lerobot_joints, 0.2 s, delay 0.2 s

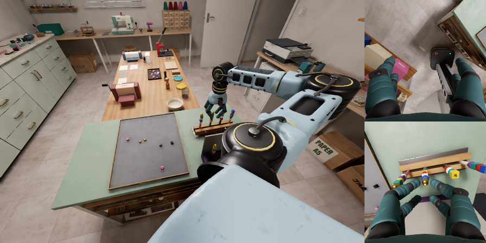R joints 78 118 -88 107 -86 82 -50, 255 -569 159, -2 3 -100, -78 -63 0, 18, tips 18 -17 131, 19 17 131, -19 16 131, -19 -16 131. L joints 123 70 -96 109 -71 110 -49, 402 318 359, 0 0 -100, 0 -100 0, 112, tips 19 66 131, 19 -66 131, -19 -66 131, -19 66 131. Torso joints 737. Base. Head -54 46. Camera 99 -66 619, 40 -57 -72, -81 -58 0
{"right_j1.pos": 78.1, "right_j2.pos": 118.0, "right_j3.pos": -87.7, "right_j4.pos": 107.4, "right_j5.pos": -85.8, "right_j6.pos": 81.9, "right_j7.pos": -50.1, "right_grip.pos": 16, "right_thumb_x.pos": 18.3, "right_thumb_y.pos": -16.7, "right_thumb_z.pos": 131.4, "right_index_x.pos": 18.6, "right_index_y.pos": 17.3, "right_index_z.pos": 131.1, "right_middle_x.pos": -18.6, "right_middle_y.pos": 16.5, "right_middle_z.pos": 131.0, "right_ring_x.pos": -18.6, "right_ring_y.pos": -16.3, "right_ring_z.pos": 130.7, "left_j1.pos": 122.8, "left_j2.pos": 70.5, "left_j3.pos": -95.9, "left_j4.pos": 108.9, "left_j5.pos": -70.9, "left_j6.pos": 110.0, "left_j7.pos": -48.7, "left_grip.pos": 100, "left_thumb_x.pos": 18.6, "left_thumb_y.pos": 66.1, "left_thumb_z.pos": 131.0, "left_index_x.pos": 18.6, "left_index_y.pos": -66.0, "left_index_z.pos": 131.1, "left_middle_x.pos": -18.6, "left_middle_y.pos": -66.1, "left_middle_z.pos": 131.1, "left_ring_x.pos": -18.6, "left_ring_y.pos": 66.1, "left_ring_z.pos": 131.0, "t1.pos": 737.4, "forward.pos": 0.0, "left.pos": 0.0, "turn_left.pos": 0.0, "pan.pos": -54.4, "tilt.pos": 45.9}

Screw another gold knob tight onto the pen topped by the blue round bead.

{"right_j1.pos": 77.8, "right_j2.pos": 117.8, "right_j3.pos": -87.7, "right_j4.pos": 105.2, "right_j5.pos": -87.4, "right_j6.pos": 82.2, "right_j7.pos": -111.6, "right_grip.pos": 16, "right_thumb_x.pos": 18.3, "right_thumb_y.pos": -16.6, "right_thumb_z.pos": 131.4, "right_index_x.pos": 18.6, "right_index_y.pos": 17.4, "right_index_z.pos": 131.0, "right_middle_x.pos": -18.6, "right_middle_y.pos": 16.8, "right_middle_z.pos": 131.1, "right_ring_x.pos": -18.6, "right_ring_y.pos": -16.1, "right_ring_z.pos": 130.4, "left_j1.pos": 122.7, "left_j2.pos": 70.5, "left_j3.pos": -95.9, "left_j4.pos": 109.0, "left_j5.pos": -70.9, "left_j6.pos": 109.9, "left_j7.pos": -48.8, "left_grip.pos": 100, "left_thumb_x.pos": 18.6, "left_thumb_y.pos": 66.1, "left_thumb_z.pos": 131.0, "left_index_x.pos": 18.6, "left_index_y.pos": -66.0, "left_index_z.pos": 131.1, "left_middle_x.pos": -18.6, "left_middle_y.pos": -66.1, "left_middle_z.pos": 131.1, "left_ring_x.pos": -18.6, "left_ring_y.pos": 66.1, "left_ring_z.pos": 131.0, "t1.pos": 738.5, "forward.pos": 0.0, "left.pos": 0.0, "turn_left.pos": 0.0, "pan.pos": -54.4, "tilt.pos": 45.9}
